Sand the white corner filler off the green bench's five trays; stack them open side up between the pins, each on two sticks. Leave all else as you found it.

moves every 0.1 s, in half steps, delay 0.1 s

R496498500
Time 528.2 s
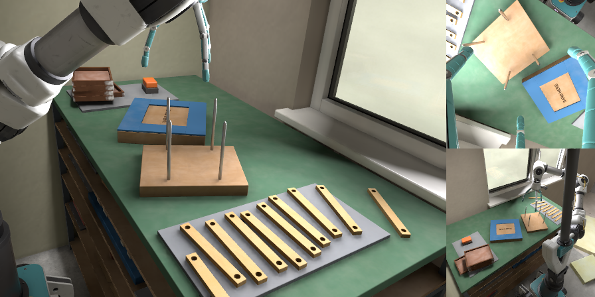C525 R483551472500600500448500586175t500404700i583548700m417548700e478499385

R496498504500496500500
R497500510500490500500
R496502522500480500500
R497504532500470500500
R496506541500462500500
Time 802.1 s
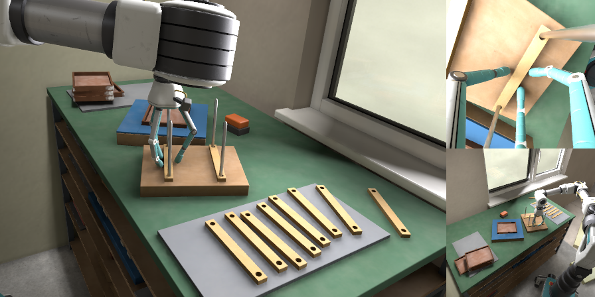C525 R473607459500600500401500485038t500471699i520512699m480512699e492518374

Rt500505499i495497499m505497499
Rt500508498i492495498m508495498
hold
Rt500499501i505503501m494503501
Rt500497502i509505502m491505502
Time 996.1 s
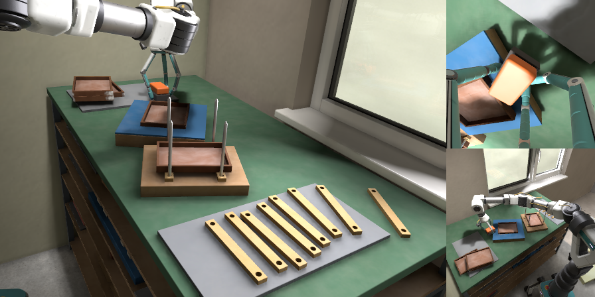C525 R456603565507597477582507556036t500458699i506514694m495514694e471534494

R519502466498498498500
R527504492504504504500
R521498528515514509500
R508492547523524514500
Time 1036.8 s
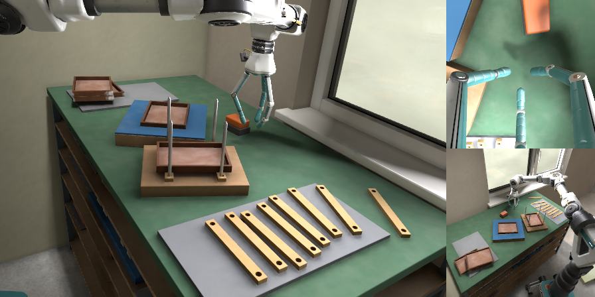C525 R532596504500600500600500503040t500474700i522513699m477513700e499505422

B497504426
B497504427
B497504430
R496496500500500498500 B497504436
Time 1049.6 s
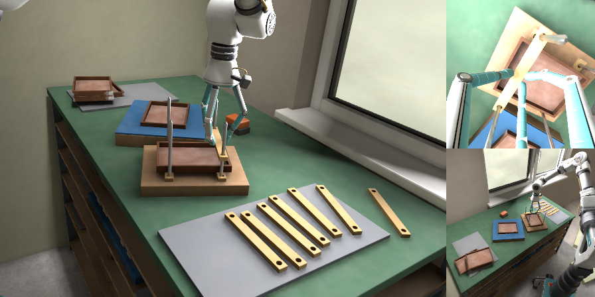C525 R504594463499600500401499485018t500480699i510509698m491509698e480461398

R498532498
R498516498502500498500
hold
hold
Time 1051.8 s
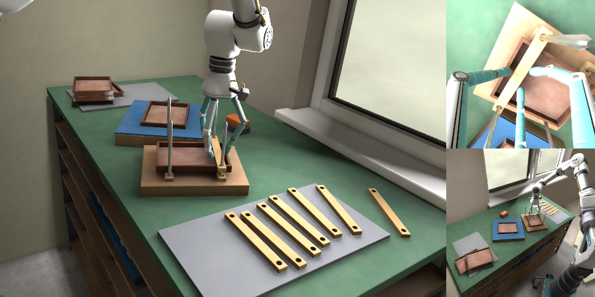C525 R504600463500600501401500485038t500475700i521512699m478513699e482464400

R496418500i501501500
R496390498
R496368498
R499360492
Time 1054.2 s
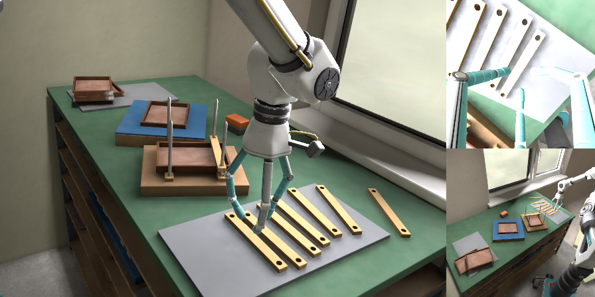C525 R524600395500600501416500446040t500474700i523513699m477513699e469472348

hold
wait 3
R496496502
hold
hold
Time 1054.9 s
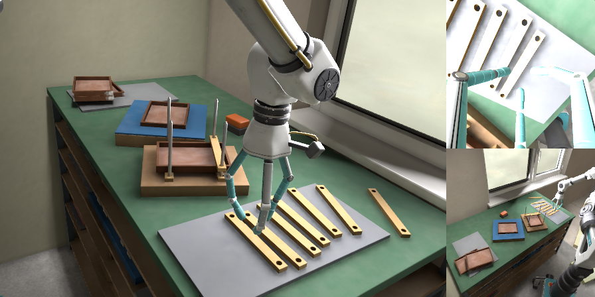C525 R524601395500600500416500446040t500474700i523513699m477513699e469472348

R498498500
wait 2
R494512499500502500500
R492528499
R490544499
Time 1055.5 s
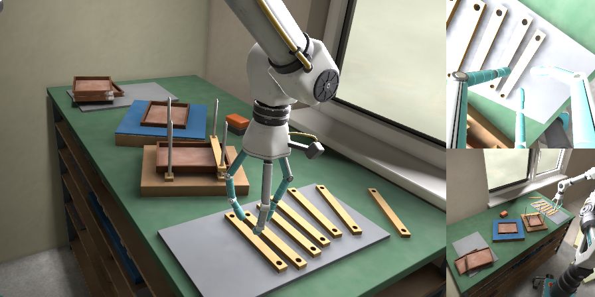C525 R524602395500600500416500446040t500474700i523513699m477513699e470472349

R492552501500502500500
R494546501
R496536500
hold
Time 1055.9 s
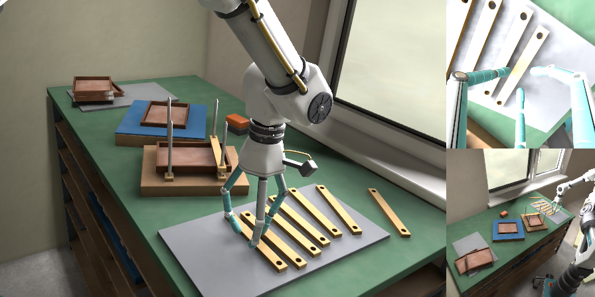C525 R523610395500600500415500447040t500474700i523513699m477513699e473475350

R496508498
hold
hold
R498498500
hold
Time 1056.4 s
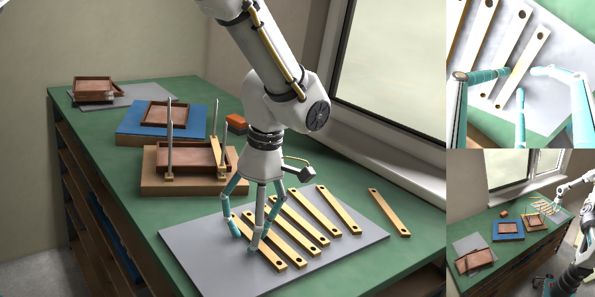C525 R523612395500600500415500447040t500474700i523513699m477513699e474477350

Rt500506500i496497500m505498500
Rt500511500i491494500m510495500
Rt500507500i494496500m506497500
Rt500504498i495497498m505497498
Rt500507497i494495497m506495497
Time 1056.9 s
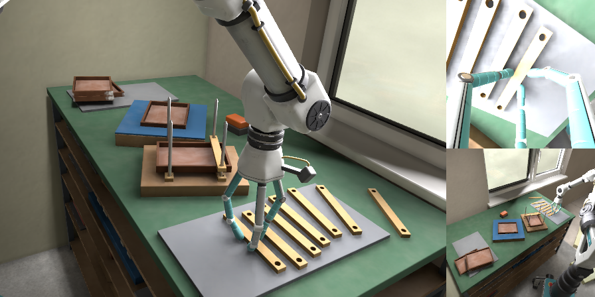C525 R523612395500600500415500447026t500480700i516510700m484511700e474477350

Rm505495498
Rt500509498i495495499m504494499
Rt500508498i497495499
Ri498494499
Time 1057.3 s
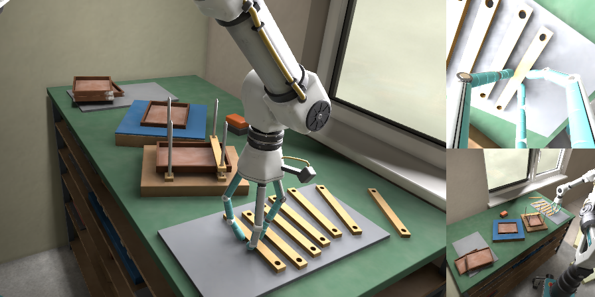C525 R523612395500600500415500447022t500481699i513510698m487510699e474477350

Rm502494498
hold
hold
R498480500
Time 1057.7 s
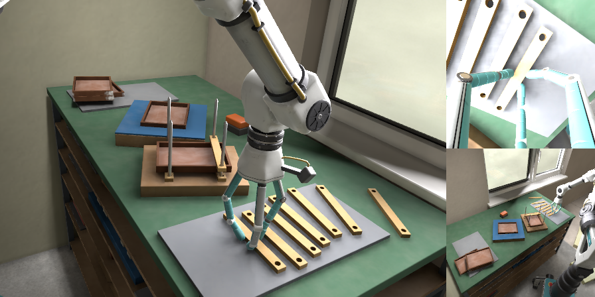C525 R523612395500600500415500447022t500481699i514509698m487509698e474477350

R496458502
R491430511500502498500i499493499m501493499
R482408522500506500500
R473392535500510500500
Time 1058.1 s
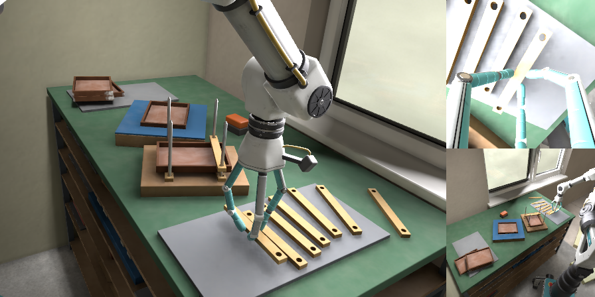C525 R522605396500600500415500448022t500480699i514509699m486509698e472474350

R466384545500514500500
R463382554500516500500
R459380558500516500500
R457384560500516502500
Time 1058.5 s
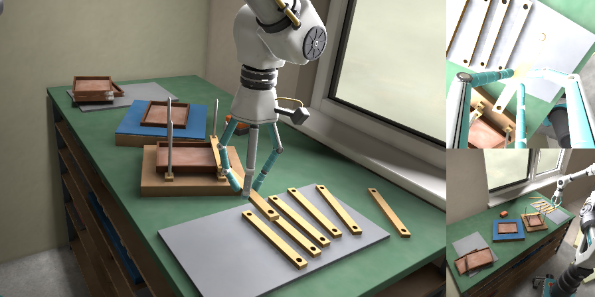C525 R518587403501600500411501454022t500480699i514509699m486509698e465463350

R456388564500516502500
R448402573500516502500
R439420586500516500500e492476521
R433448598500518500500e510494523
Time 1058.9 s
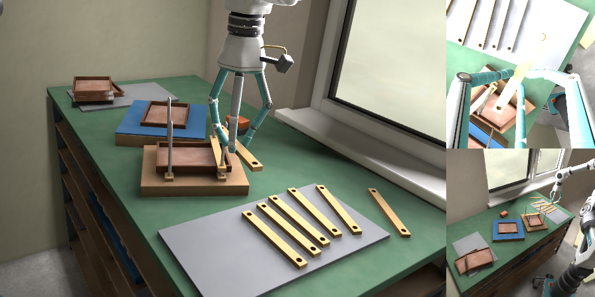C525 R510569414500600500407500463022t500480699i514509699m486509698e459453354

R427470605500518500500e525502532
R425488609500516502500e541514536
R426494611502516502500e543512548
R424496611502516502500e540504563
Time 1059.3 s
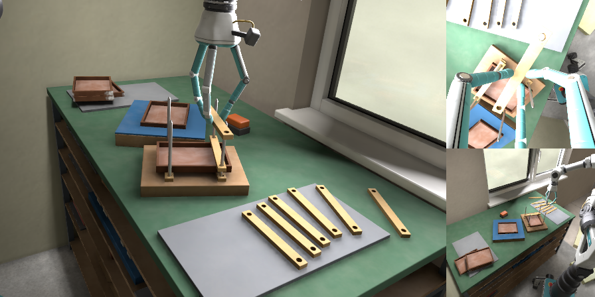C525 R499564432500600499404500472022t500480699i514509699m486509698e461451359

R423496609502516500500e531492578
R425498605500514500500e531494580
R432498596502514500500e536508569
R445498577502510500500e533514553
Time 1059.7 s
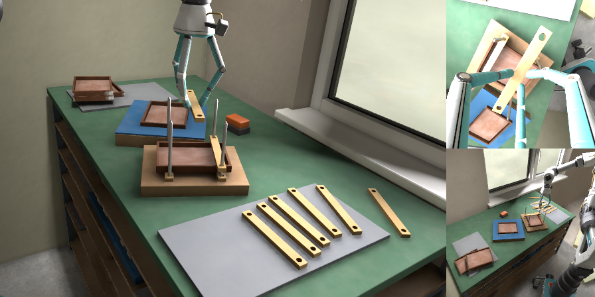C525 R487564450500600499402500480022t500480699i514509699m486509698e466450371

R459498556502508502500
R475496532
hold
hold
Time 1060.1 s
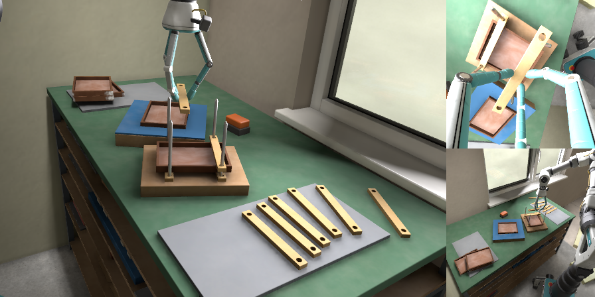C525 R481564459500600499401500485022t500480699i514509699m486509698e469450380

R498498498502500500500
R498498498
hold
R488502497
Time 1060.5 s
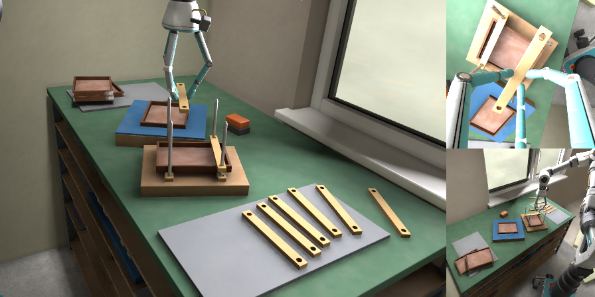C525 R481564459500600500401500485022t500480699i514508699m486509698e470451380

R473510494
R463518493
R461528493
R469530495
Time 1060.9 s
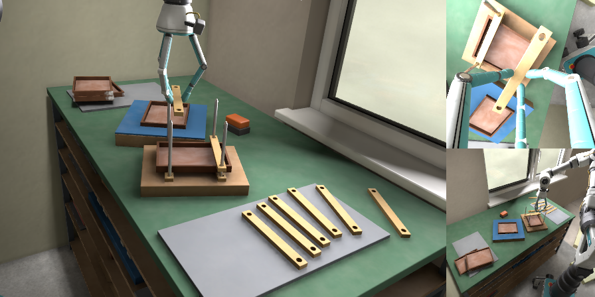C525 R477566459500600500401500485022t500480699i514508699m486509698e469450380

R482530498
R490528499
R494526499
R496520498
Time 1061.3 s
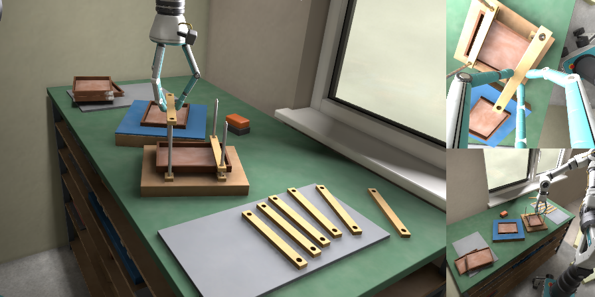C525 R474572458500600500401500485022t500480699i514508699m486509698e470451382

hold
hold
hold
hold
R498512500
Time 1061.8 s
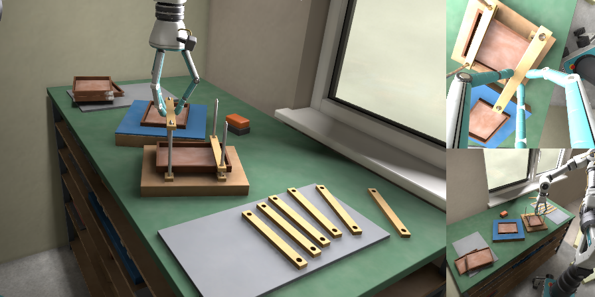C525 R474574458500600500401500485022t500480699i514508699m486509698e471451383

R498530500
R498556500
R498574500
R498584498
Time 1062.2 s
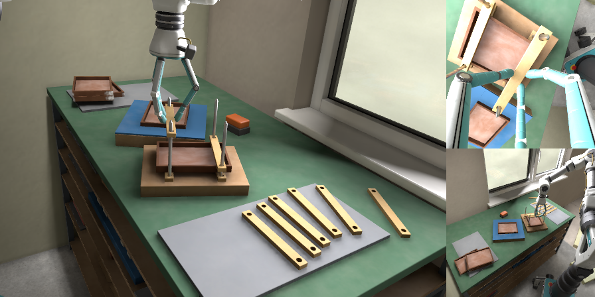C525 R474580458500600500401500485022t500480699i514509699m486509698e473453386

R498586498
R496578498
R496564498
R496546500
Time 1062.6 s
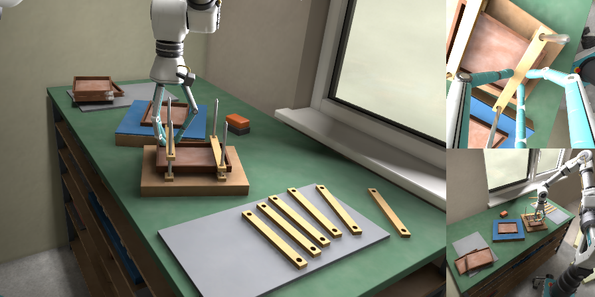C525 R474594458500600500401500485022t500480699i514508699m486509698e478458393

R498532498
R498518498
hold
hold
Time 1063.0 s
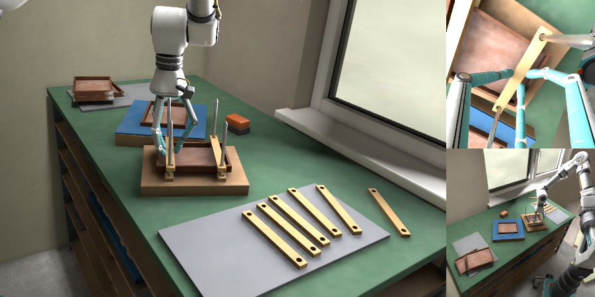C525 R474600458500600500401500485022t500480699i514509699m486509698e480461398

Ri494496498m506496498
hold
hold
Ri498495499m502495499
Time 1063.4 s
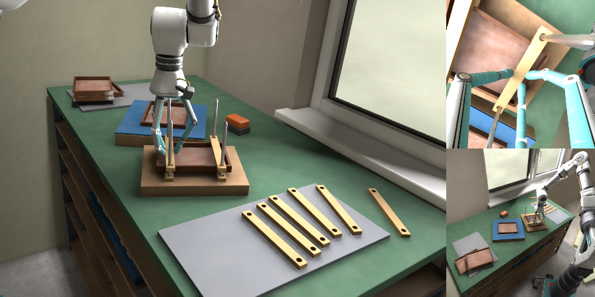C525 R474600458500600500401500485020t500480699i511509698m489509698e480461398

Rt500506499i499496499m501496499
Rt500502500i500499500m500499500
Rt500499500i501500500m499500500
Rt500499500i501501500m499501500
Rt500498500i502501500m498501500
Rt500498500i503501500m497501500
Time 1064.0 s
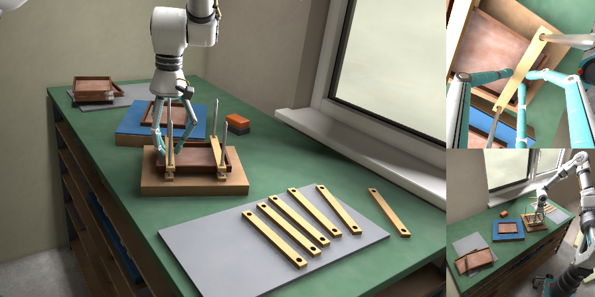C525 R474600458500600500401500485022t500479700i512510698m488510698e480461398

Rt500496499i506503500m494502500
Rt500497500i507502501m493502501
Ri506501501
Rm496501501
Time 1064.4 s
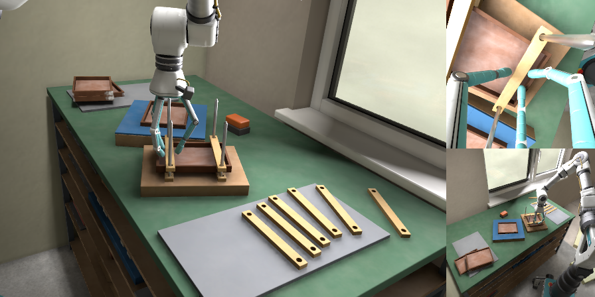C525 R474600458500600500401500485033t500475699i518513699m482512698e480461398

Ri502500500
hold
hold
R496480500t500495500i505503500m494503500
R496458500t500489500i510506500m490505500
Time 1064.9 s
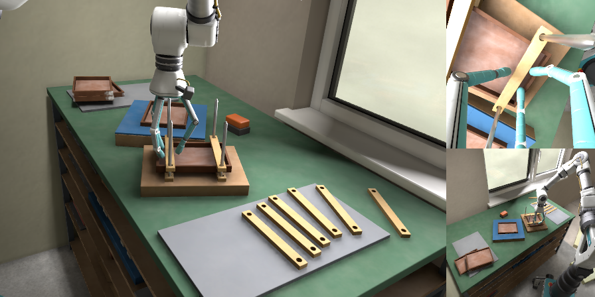C525 R474600458500600500401500485038t500474700i522513699m479513699e480461398

R498426500t500485500i514508500m486507500
R498400498t500483500i515509500m485508500
R498380498t500483500i515509500m485509500
R496368498t500483500i515509500m485509500
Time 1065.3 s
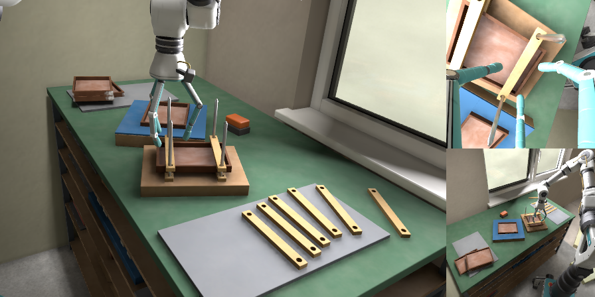C525 R474588458500600501401500485077t500455700i538522699m462522699e477457392

R496370498t500484500i515508500m485509500
R496378498t500484500i515508500m485509500
R498402498t500484500i515508500m485509500e478490456
R498428500t500483500i515509500m485508500e497510462
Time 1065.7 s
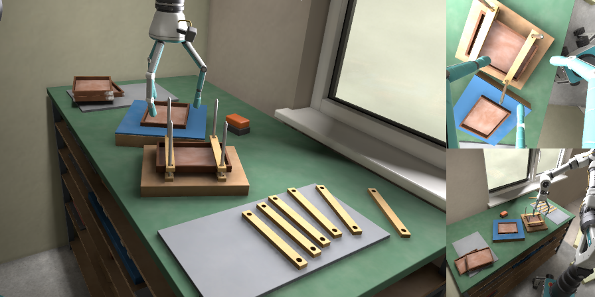C525 R474567458500600501401500485122t500432700i558533700m442534700e470450381

R498458498t500483500i515509500m485508500e508518475
Rt500483500i515509500m485508500e509516485
Rt500488500i511506500m489507500
hold
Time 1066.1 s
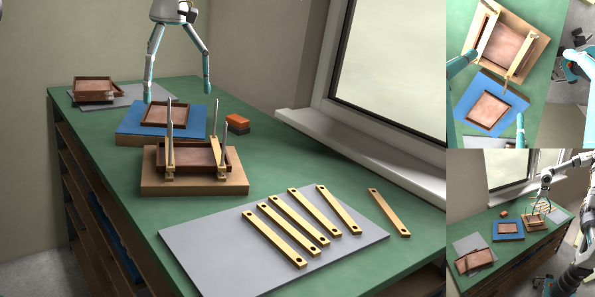C525 R474561458500600500401500485169t500409700i579545700m421545700e469451376

R496496500
hold
R497498506500498498500
R496500518500490498500
R493500537500482500500
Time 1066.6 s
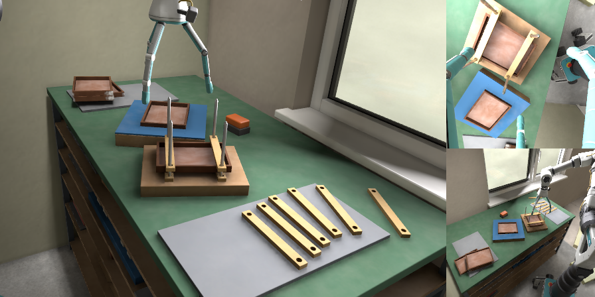C525 R474561459500600500401500484175t500406700i582547700m418547700e469451377

R489502557500470500500
R487504575500462500500
R486504586500456500500
R484504592500454500500
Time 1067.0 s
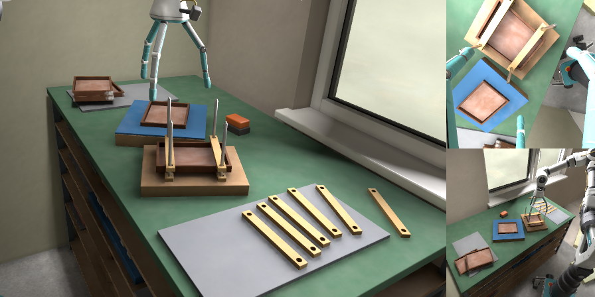C525 R473561468500600500405500468175t500406700i582547700m418548700e472452385

R484504594502454500500
R485504596502452500500
R485504596502452500500
R484504594502452500500e521536582
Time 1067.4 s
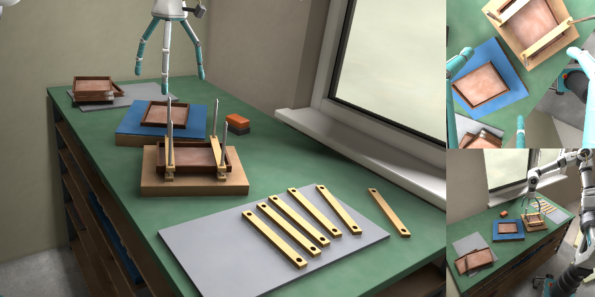C525 R471562484500600499417500444175t500406700i582547700m418548700e474453401

R484506594502452500500e521542580
R484508592502454500500e521548576
R486514590502454500500e519550577
R486522586502452500500e513548577
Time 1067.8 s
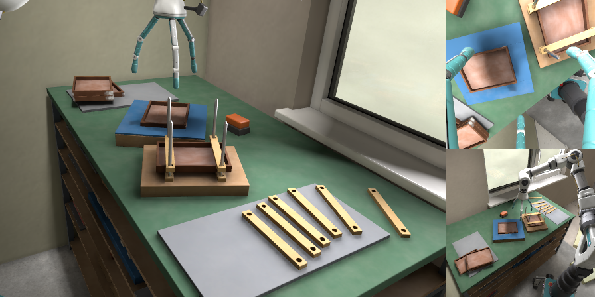C525 R469564500500600499436500423175t500406700i582547700m418548700e476458415

R487530581502452500500e509548578
R487540577502452500500e511558573
R487550574502452500500e508560572
R488558569502452500500e506562570
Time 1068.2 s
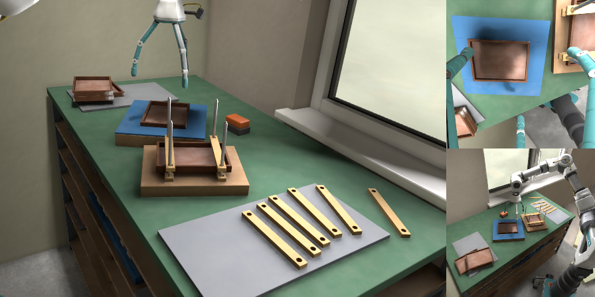C525 R467569514500600500459500409175t500406700i582547700m418548700e477465429

R490564565502454500500
R490564563502454500500
R489562559502456500500
R491552551502462500500
